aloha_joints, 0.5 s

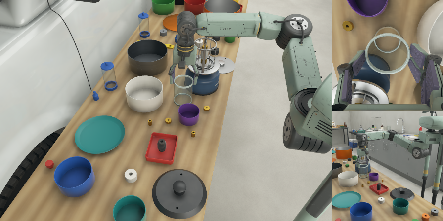R joints 54 108 -86 100 -72 91 -79, 727 -15 115, 0 0 -100, 81 59 0, 79. Torso joints 615. Base. Camera 108 636 847, 52 -47 -71, -68 -74 -1
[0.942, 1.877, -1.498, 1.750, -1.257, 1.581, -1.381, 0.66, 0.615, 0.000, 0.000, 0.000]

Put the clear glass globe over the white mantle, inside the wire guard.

[0.935, 1.927, -1.432, 1.691, -1.199, 1.655, -1.450, 0.63, 0.615, 0.000, 0.000, 0.000]
